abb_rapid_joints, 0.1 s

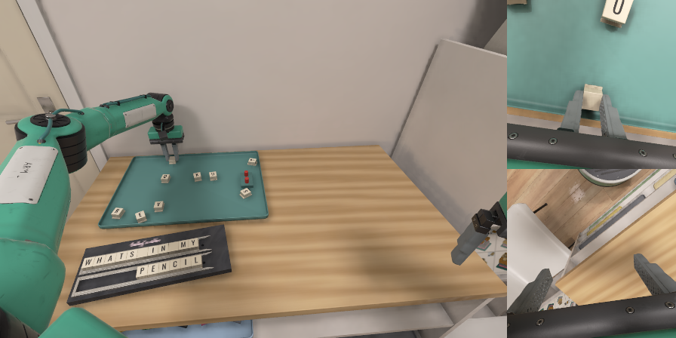R joints 108 52 -89 123 -73 97 -108, 454 -211 231, 0 0 -100, 0 100 0, 110. L joints 90 52 -107 43 103 -78 20, 692 634 25, 0 0 -100, -50 87 0, 23. Torso joints 592. Base. Head 25 38. Camera 134 38 556, 72 33 -61, 42 -91 0
T_ROB_R: MoveAbsJ [107.5,52.4,-88.5,123.1,-72.7,96.8,-108.0], vmax, fine, tool0;
T_ROB_R: g_MoveTo 110.0;
T_ROB_L: MoveAbsJ [90.2,51.8,-107.3,43.2,103.0,-78.1,20.1], vmax, fine, tool0;
T_ROB_L: g_MoveTo 22.7;
Set_torso [591.5];
Set_base [0.0,0.0,0.0];
Set_head [24.9,37.5];

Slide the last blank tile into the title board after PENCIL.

T_ROB_R: MoveAbsJ [107.4,52.4,-88.6,123.3,-72.8,96.7,-108.0], vmax, fine, tool0;
T_ROB_L: MoveAbsJ [92.7,52.1,-109.4,44.2,104.0,-78.9,20.6], vmax, fine, tool0;
T_ROB_L: g_MoveTo 0.0;
Set_torso [592.7];
Set_head [24.8,37.5];
